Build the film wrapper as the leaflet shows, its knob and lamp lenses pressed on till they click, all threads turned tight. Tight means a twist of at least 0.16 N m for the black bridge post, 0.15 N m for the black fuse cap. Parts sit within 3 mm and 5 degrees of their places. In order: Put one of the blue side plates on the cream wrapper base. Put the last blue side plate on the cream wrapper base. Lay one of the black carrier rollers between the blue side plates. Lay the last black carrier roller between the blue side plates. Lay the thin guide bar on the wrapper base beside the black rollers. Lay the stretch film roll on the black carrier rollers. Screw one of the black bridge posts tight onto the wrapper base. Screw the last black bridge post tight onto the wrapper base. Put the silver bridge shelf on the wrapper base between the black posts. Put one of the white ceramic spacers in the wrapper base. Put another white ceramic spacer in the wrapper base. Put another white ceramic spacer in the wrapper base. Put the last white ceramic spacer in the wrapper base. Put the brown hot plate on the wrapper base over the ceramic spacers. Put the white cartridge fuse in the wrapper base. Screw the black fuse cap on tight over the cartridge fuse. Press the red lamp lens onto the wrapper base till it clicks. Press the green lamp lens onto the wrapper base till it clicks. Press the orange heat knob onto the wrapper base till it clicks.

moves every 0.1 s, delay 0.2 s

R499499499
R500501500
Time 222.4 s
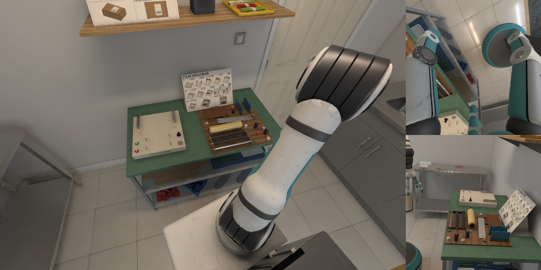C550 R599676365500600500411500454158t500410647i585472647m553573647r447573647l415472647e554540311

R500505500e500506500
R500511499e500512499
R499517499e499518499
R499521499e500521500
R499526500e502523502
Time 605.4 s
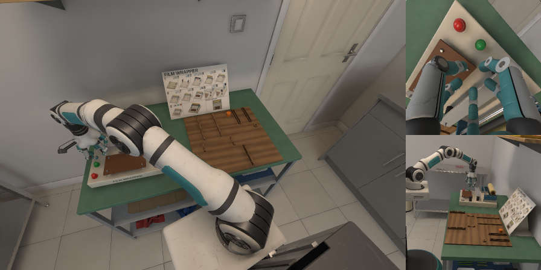C550 R376667366499600500499500600045t500469646i528491646m518525646r482524646l472491646e461574318

R548498526
R548499526500501500500
R548498526
R547499526500501500500
R547499526
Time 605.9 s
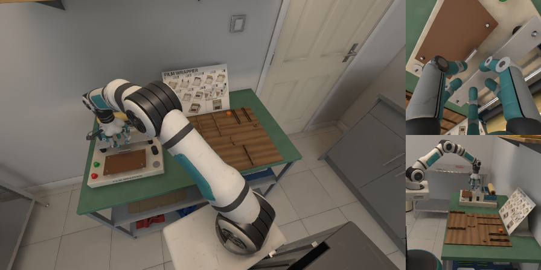C550 R400665380499600500500500600045t500469646i528491646m518525646r482524646l471491646e474562322

R548499525500501499500
R547498526
R547499526
R548499526500501500500
R548499526
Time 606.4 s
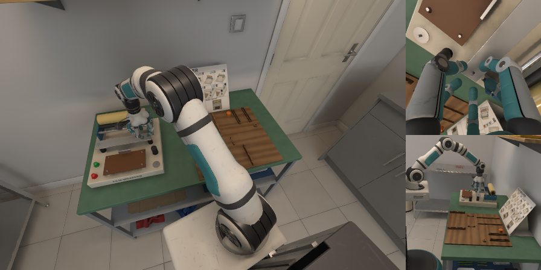C550 R425665394500600500501500600045t500469646i528491646m518525646r482524646l471491646e486556326

R548499526
R547499526501501499500
R547499526
R547499526500501500500
R548499526500501500500
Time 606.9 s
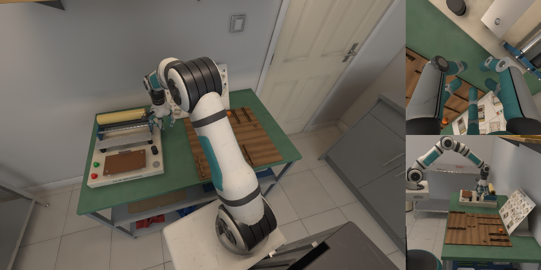C550 R450665408500600500503500600045t500469646i528491646m518525646r482524646l471491646e496554331

R548499526
R547499526
R547499526500501500500
R547499525
R547499526
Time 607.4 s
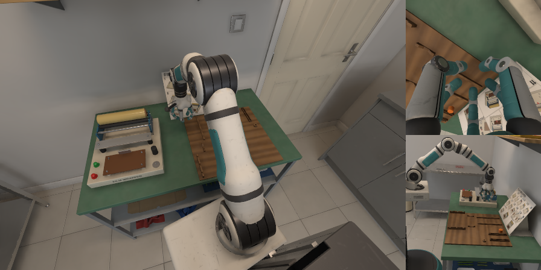C550 R474665423500600500504500600045t500469646i528491646m518525646r482524646l471491646e506555338

R547499526501501500500
R548500525
R547499525500501499500
R547499526500501499500
R546500526
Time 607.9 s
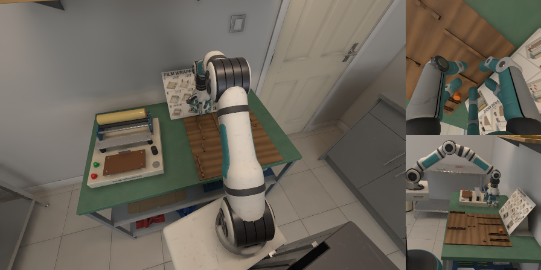C550 R499665437499600500506500600045t500469646i528491646m518525646r482524646l471491646e516560345

R546504525501501500500
R545510525
R543517523
R540524522500501500500
R536530519
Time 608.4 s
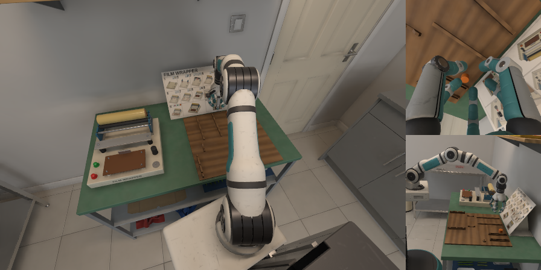C550 R524667451500600500507500600045t500469646i528491646m518525646r482524646l471491646e526572354

R531534516501501499500
R522531511
R514524507501501500500
R507512503
hold
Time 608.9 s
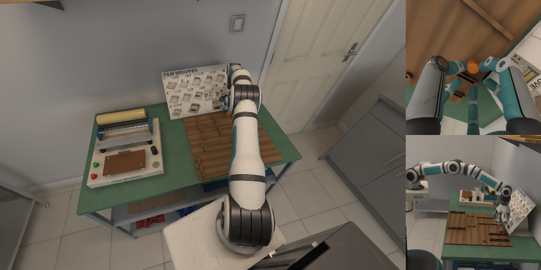C551 R541683460500600500509500600045t500469646i528491646m518525646r482524646l471491646e534592363

hold
R499499499
hold
hold
hold
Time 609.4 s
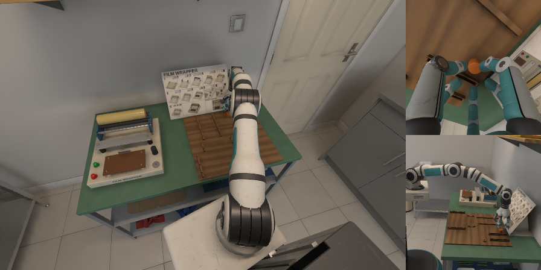C550 R543687462500600500509500600045t500469646i528491646m518525646r482524646l471491646e535595364

hold
R499498498
hold
R499498498
R499499498
hold
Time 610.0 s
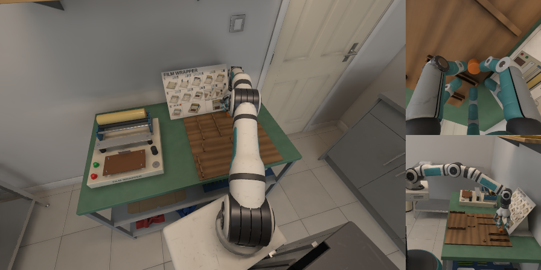C551 R543686462500600500509500600045t500469646i528491646m518525646r482524646l471491646e535595364

hold
R499506499
R499514500
R499518500
R499518500
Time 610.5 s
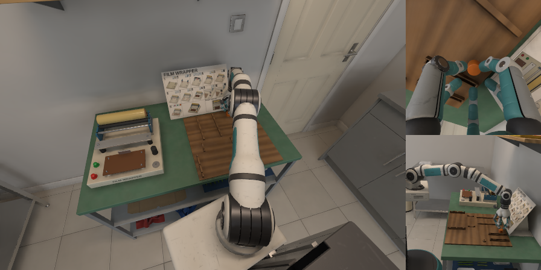C550 R542688462500600500509500600045t500469646i528491646m518525646r482524646l471491646e534595364

R499516499
R500515498
R500508499
R500502499
Rr499501501
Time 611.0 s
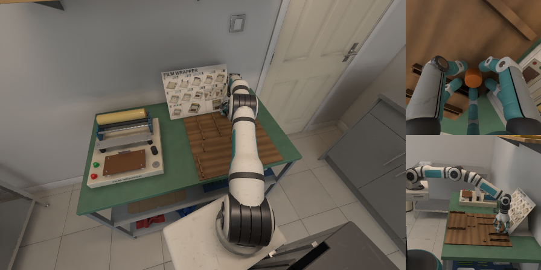C551 R542698462500600500509500600044t500469646i528491646m518525646r483524646l471491646e534602365

Rt500501500m499499500l501500500
Rt500505500i496501500m498496500r502498501l504501500
hold
Rt500505500i496501500m497496500r502497500l504501500
Rt500505500i496502500m497497500r502496500l504502500
Rt500505500i496502500m497497500r502496500l504502500
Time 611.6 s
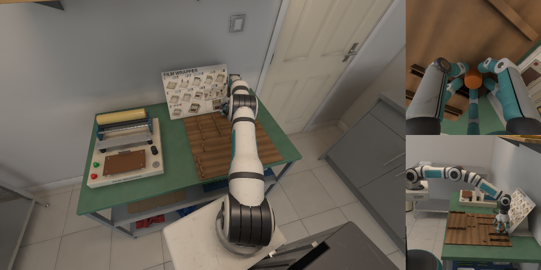C551 R542698462500600500509500600037t500474646i525491646m516522646r485522647l474491646e534602366

Rt500505500i496502500m497496500r502496500l504502500
Rt500505500i496501500m497496500r503496500l505501500
Rt500499500i496501500m497496500r500500499l505501500
Ri501500500m500500499r500500499l505501500
Rt500507497i493502497m495493496r506492496l507502497
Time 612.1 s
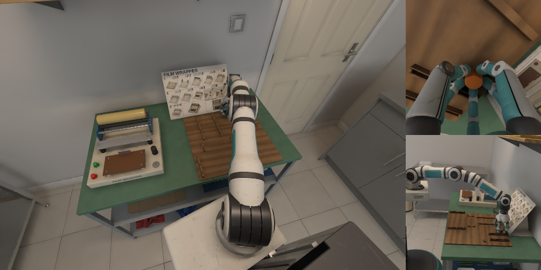C551 R542698462500600500509500600029t500478648i521493647m513518647r486519647l480494647e534602366

Rt500514494i485505492m490487491r511485492l515505491
Ri485505492m490486492
hold
hold
R500486498
R501473497500499500500r509486492
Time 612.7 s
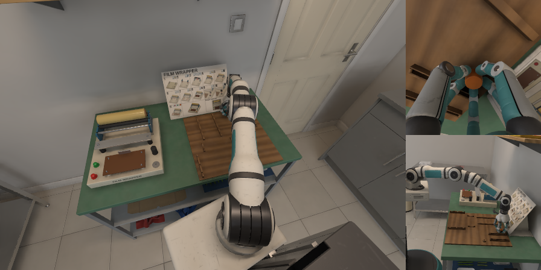C551 R542698462500600500509500600026t500480647i519493646m512517646r488518647l481494646e534602366

R503467488500498500500t500512494i485506492m490486491r510485491l515504491
R505470476500498500500t500513494m489486491
R507472464500497500500i485506491r510484490l516504491
R505476456500495500500t500514493i483507490m488484489r511483489l518505490
R493482454500494500500t500516491i481508488m487482487r513481487l520505488
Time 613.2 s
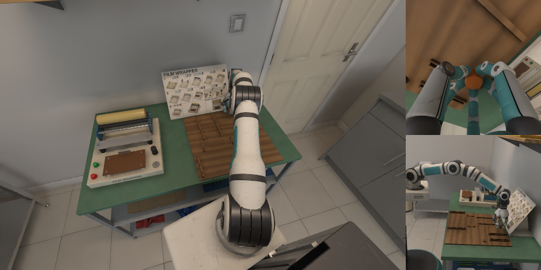C551 R543687457500600500507500600026t500480647i519493646m512517646r488518647l481494646e535588362

R479487455499494499500
R467493460499495499500
R461497465499495500500
R459499467499495500500
R458499467499495500500
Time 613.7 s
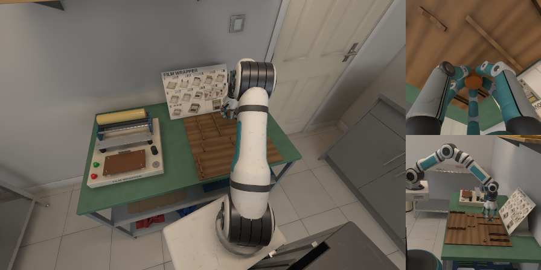C550 R537678435500600501497499600025t500480647i519494646m512517646r487517646l481494646e531563348

R458499466500495501500
R459499467500495501500
R459499467500495500500
R458499468499495500500
R458499467499495500500
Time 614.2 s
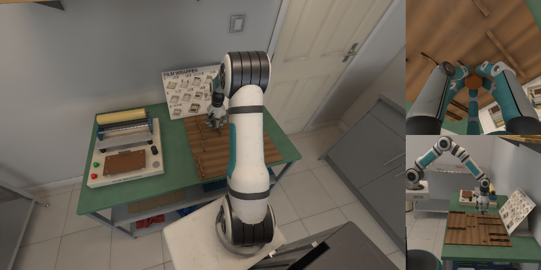C550 R515678418500600501488499599025t500480647i519494646m512517646r487517646l481494646e522552338

R459499468500495501500
R460499467500495501500
R460499467499495501500
R459499467499495500500
R459499468500495500500i482508490m487483488l519505489
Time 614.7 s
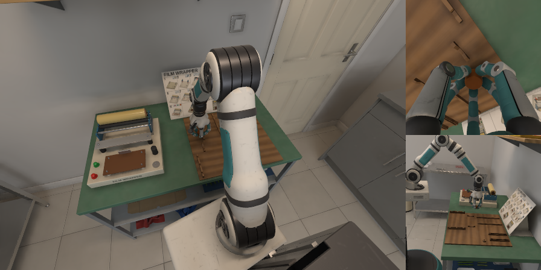C550 R493678401500600501479499598025t500480647i519494646m512517646r487517646l481494646e513546329

R459499468500495501500
R459499468500495501500
R460499468499496501500
R460499468499495500500
R460500468500495500500
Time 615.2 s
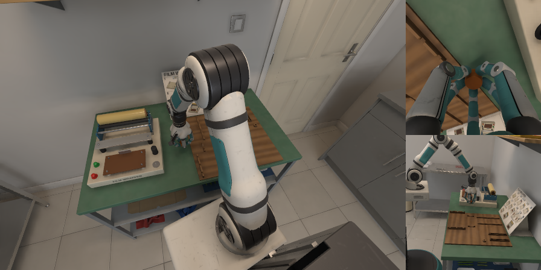C550 R470678384500600501470499595025t500480647i519494646m512517646r487517646l481494646e505543321

R459500467500495501500
R460499468499495501500
R463499471499495501500m488482488r513480486
R473505478500496501500
R483510486500497501500
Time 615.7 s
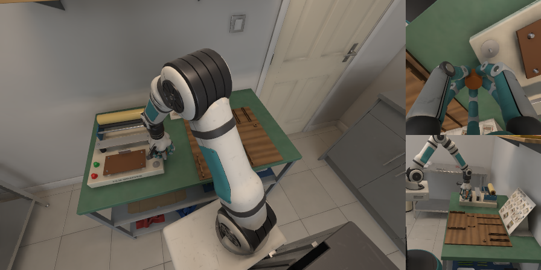C550 R448679367501600500461500592025t500480647i519494646m512517646r487517646l481494646e496543314

R493507493
hold
hold
hold
R501499500
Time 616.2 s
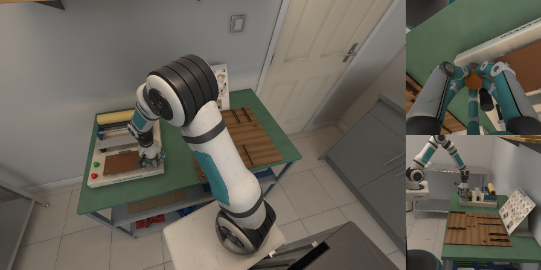C550 R439682360500600500457500590025t500480647i519494646m512517646r487517646l481494646e491545313

hold
hold
R502500501
Rr514480486l518505490
hold
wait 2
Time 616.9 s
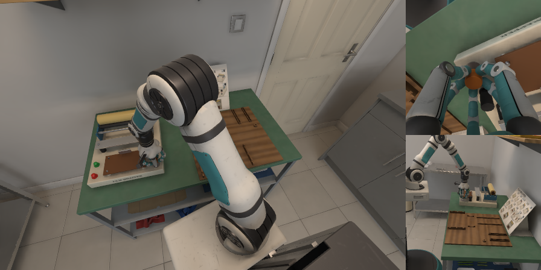C550 R439682360500600500457500590025t500480647i519494646m512517646r487517646l481494646e491545313

R502501499
R502503499
R502504499
R501504499
R501505500
R501505500
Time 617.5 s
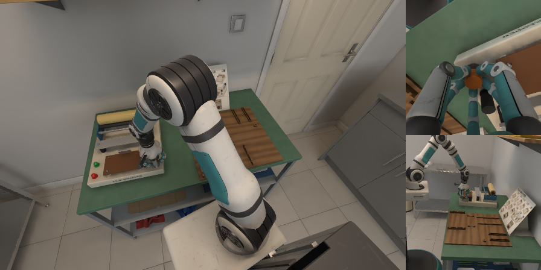C550 R440683360500600500457500590025t500480647i519494646m512517646r487517646l481494646e491545313

R501504500
R501504499
R501505499
R502505500
hold
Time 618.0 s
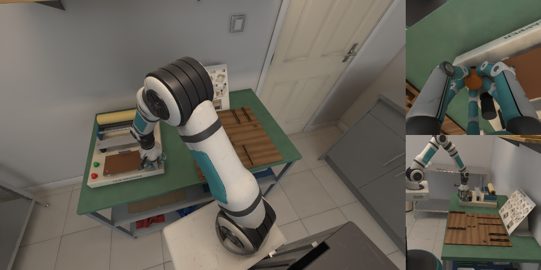C550 R439686360500600500457500590025t500480647i519494646m512517646r487517646l481494646e489547315

R501499500
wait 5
R502501499
R502503499
R502506500t499517491i483509489r515480485l517505491
R502507500
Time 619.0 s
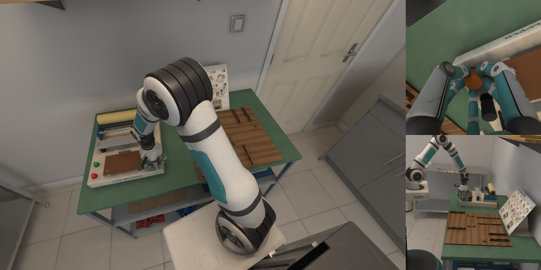C550 R439687360500600500457500590025t500480647i519494646m512517646r487517646l481494646e489547315

R502507499
R501507500t500516491i481506488r513482488l519506488
R501508500
hold
R502508500
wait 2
R501499500t500509496i489504495m493490495r507490495l511504495
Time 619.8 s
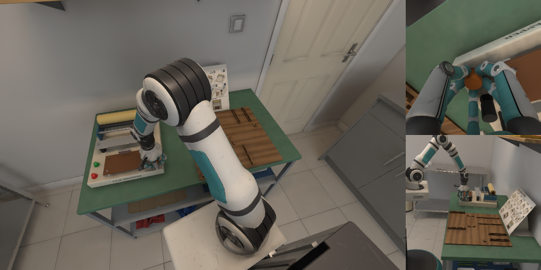C550 R439687361500600501457499590025t500480646i519493645m512517646r488517646l481494646e488547316

R502499500t500501500i499500500m499499500r501499500l501500500
Rt500499500i500499500m500500499r500500499l500500499
Ri500500499m500500499r500500499l500500499
Rt500500499i500500499m500500499r500500499l500500499
Rt500499500i501500500m500501500r500501500l499500500
Rt500496500i504499500m502503500r497504500l496499500
Rt500491499i508498500m505507500r495507500l492498500
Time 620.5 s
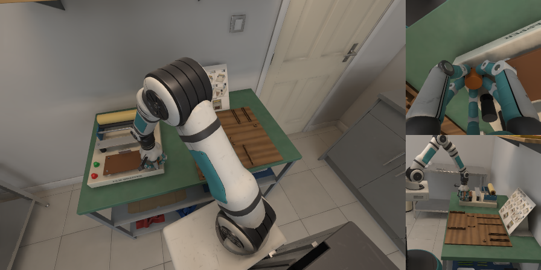C550 R440687360500600500457500590029t500478647i521492646m513518646r486519646l479493646e489547315

Ri508498500r496505500
Rt500496500i504499501m503504501
Rl498499501
hold
Rt500501500m500499500
hold
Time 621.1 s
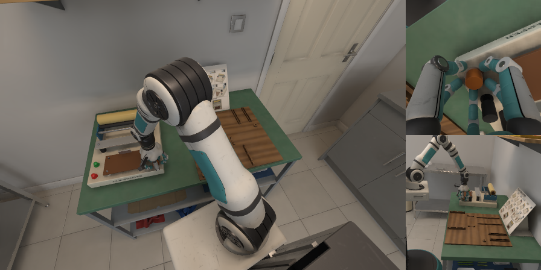C550 R440687360500600500457500590045t500470646i528490647m518525647r482525646l471491647e489547315

hold
R501488499
R502476500500499500500t500498500i502500500m501502500r499501500l498499500
R503467503500496500500t500494500i505499500m503504500r497504500l495498500
R505464507500493500500t500491500i509498500m505507500r495507500l492497500
R506461511500490500500t500490500i510497500m506509500r494509500l490497500
R507460514500487500500t500489500i511496500m507509500r493509500l489497500
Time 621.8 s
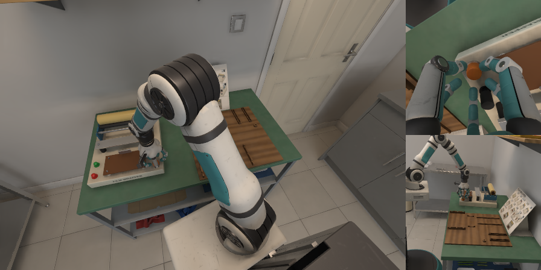C550 R440679361500600500455500589048t500468646i530490647m519526647r481526646l470490647e493543312

R508460516499486500500t500491500i510497500m506508500r494508500l490497500
R510463518499486499500
R513474525500486499500
R516485532500486500500
R518494536500487500500
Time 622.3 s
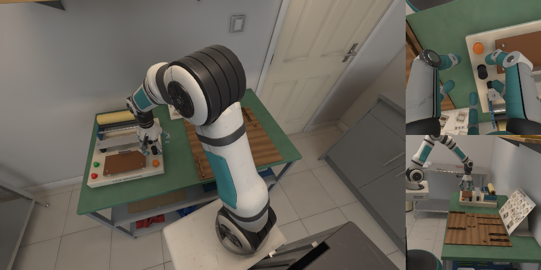C550 R443659368500600500436500577077t500453646i544486647m527537647r473537646l456486647e501538308

R518498536500488500500
R516500529500490500500
R512499522501492500500
R507499511
hold
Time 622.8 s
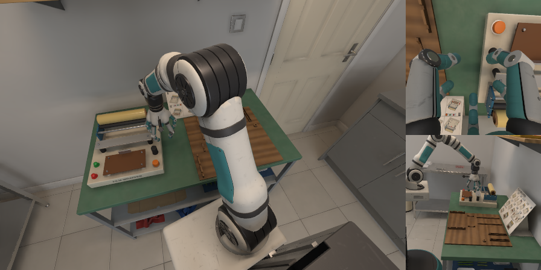C550 R452655386500600499420501560079t500452646i546486647m528538647r472539646l454485647e503541314

R501499500500500500500
R501499500
hold
hold
hold
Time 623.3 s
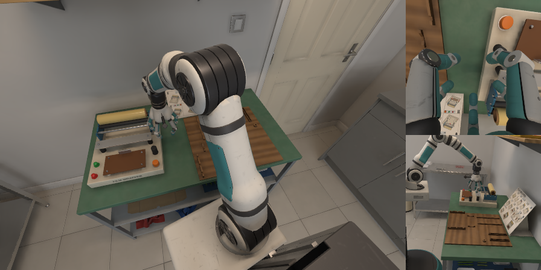C550 R453655389500600500418500557079t500452646i546486647m528538647r472539646l454485647e503541316

hold
R502499498
hold
hold
R501499500
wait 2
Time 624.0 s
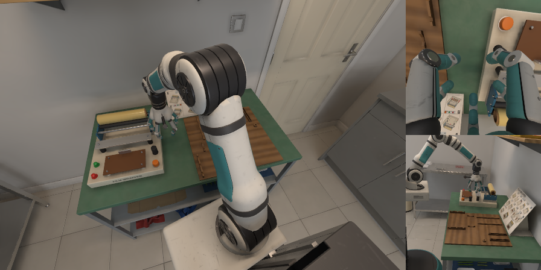C550 R453655389500600500418500557079t500452646i546486647m528538647r472539646l454485647e503541316

hold
hold
hold
hold
hold
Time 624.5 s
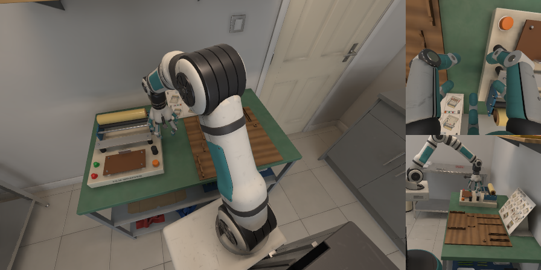C550 R453655389500600500418500557079t500452646i546486647m528538647r472539646l454485647e503541316

hold
hold
hold
hold
hold
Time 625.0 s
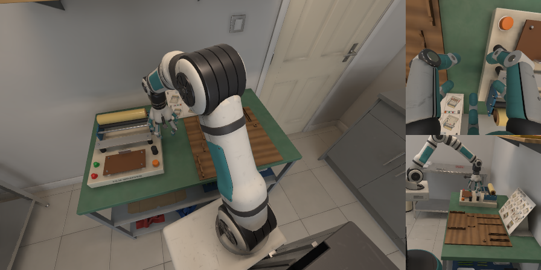C550 R453655389500600500418500557079t500452646i546486647m528538647r472539646l454485647e503541316

done
